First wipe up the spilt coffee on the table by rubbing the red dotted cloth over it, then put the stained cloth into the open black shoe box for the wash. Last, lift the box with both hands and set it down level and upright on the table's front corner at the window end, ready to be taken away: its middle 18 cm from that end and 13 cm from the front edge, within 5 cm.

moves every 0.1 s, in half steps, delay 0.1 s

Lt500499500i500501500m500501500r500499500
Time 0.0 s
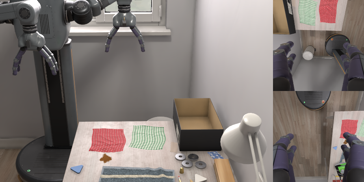C526 R388648614500600500600500501151t522413676i522587676m478587676r478413676e285598644 L488637658500600500400500499151t522588676i522412676m478412676r478588676e499573764

L496512492500494500500t500491500i500509500m500509500r500491500
L492532480500484500500t500488500i500512500m500512500r500488500
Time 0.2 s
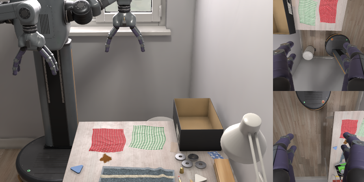C526 R388648614500600500600500501151t522413676i522587676m478587676r478413676e285598644 L487637658500600500400500499151t522587676i522413676m478413676r478587676e499573764

L489548470500478500500t500489500i500512500m500512500r500489500
L485554465500474500500t500492500i500511500m500511500r500489500
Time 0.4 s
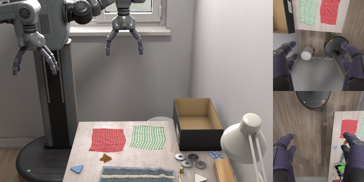C526 R388648614500600500600500501151t522413676i522587676m478587676r478413676e285598644 L486641655500600500400500491136t522578676i522422676m478422676r478578676e500573761

L485556465500472500500t500495500i500511500m500511500r500489500
L484558464498472499500t500495500i500511500m500511500r500489500
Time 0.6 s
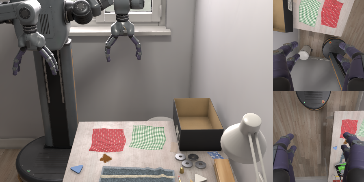C526 R388648614500600500600500501151t522413676i522587676m478587676r478413676e285598644 L485648651500600501402500481126t522573676i522428676m478428676r478572676e502573757

L484558464498472499500t500494500i500511500m500511500r500489500
L484556464499472502500t500493500i500511500m500511500r500489500
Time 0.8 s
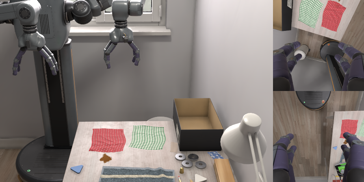C526 R388648614500600500600500501151t522413676i522587676m478587676r478413676e285598644 L483654647500600501404501471116t522570676i522435676m478435676r478565676e505575751

L487556464499472502500t500492500i500511500m500511500r500489500
L487556464498472499500t500492500i500512500m500512500r500488500
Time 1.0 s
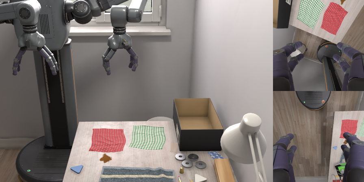C526 R388648614500600500600500501151t522413676i522587676m478587676r478413676e285598644 L482660644500600501408500460105t522566676i522441676m478441676r478559676e507577746

L484558464498472499500t500491500i500512500m500512500r500488500
L484556464498472499500t500491500i500511500m500511500r500489500
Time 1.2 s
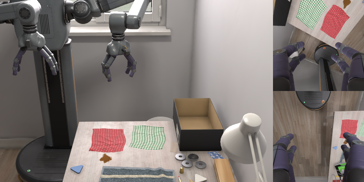C526 R388648614500600500600500501151t522413676i522587676m478587676r478413676e285598644 L480667639500600501413500451093t522561676i522448676m478448676r478552676e509581741

L485556465498472499500t500491500i500505500m500505500r500495500
L485556465498472499500t500491500i500504500m500504500r500496500
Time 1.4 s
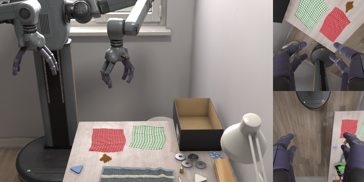C526 R388648614500600500600500501151t522413676i522587676m478587676r478413676e285598644 L478673635500600501419500441081t522555676i522455676m478455676r478546676e511586735

L484558464498472499500t500489500
L485558462498472499500t500497499i500508499m500508499r500492499
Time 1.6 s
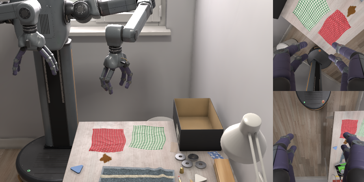C526 R388648614500600500600500501151t522413676i522587676m478587676r478413676e285598644 L477679632500600501426501433074t522549676i522456676m478456676r478544676e513592730

L485556462499472502500t500489498i500521496m500521496r500479496
L485556465500472500500t500497499i500504499m500504499r500496499
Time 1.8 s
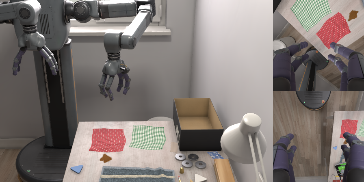C526 R388648614500600500600500501151t522413676i522587676m478587676r478413676e285598644 L475686627500600501434500425067t522545676i522460676m478460676r478541676e514601725

L485558465498472499500t500498501i500494501m500494501r500505501
L484558464498472499500t500502501r500512502
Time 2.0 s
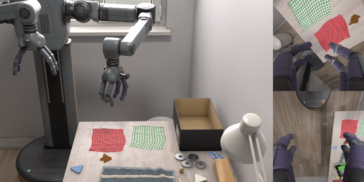C526 R388648614500600500600500501151t522413676i522587676m478587676r478413676e285598644 L474692624500600501442501418053t522541675i522468674m478468674r478532674e514611721

L485554465498472499500
L486552468498474499500
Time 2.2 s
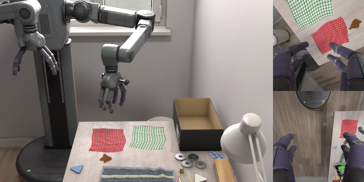C526 R388648614500600500600500501151t522413676i522587676m478587676r478413676e285598644 L472698620499600501451500413064t522542676i522459676m478459676r478541676e513620718

L488550469498474499500
L488550472498472499500
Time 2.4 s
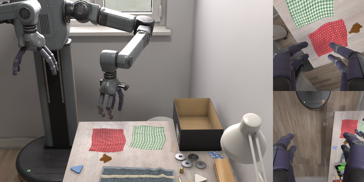C526 R388648614500600500600500501151t522413676i522587676m478587676r478413676e285598644 L471704616500600501460500408066t522542676i522458676m478458676r478542676e512627714

L488548472498472499500
L488548472498472499500
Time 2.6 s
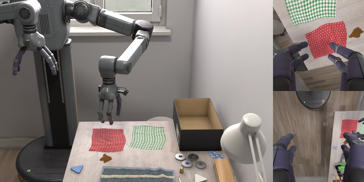C526 R388648614500600500600500501151t522413676i522587676m478587676r478413676e285598644 L470710613500600500471500404066t522542676i522458676m478458676r478542676e510632711

L488548472498472499500
L488550472498472499500
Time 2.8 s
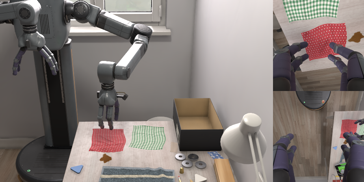C526 R388648614500600500600500501151t522413676i522587676m478587676r478413676e285598644 L468715610500600500481500402066t522542676i522458676m478458676r478542676e507637709

L489546475500474500500
L491538479500478500500
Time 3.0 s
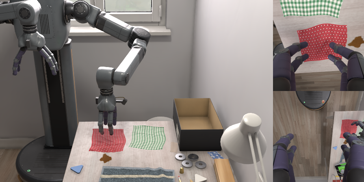C526 R388648614500600500600500501151t522413676i522587676m478587676r478413676e285598644 L467721607500600501492501400066t522542676i522458676m478458676r478542676e505642706

L493524485498484499500
L496510495
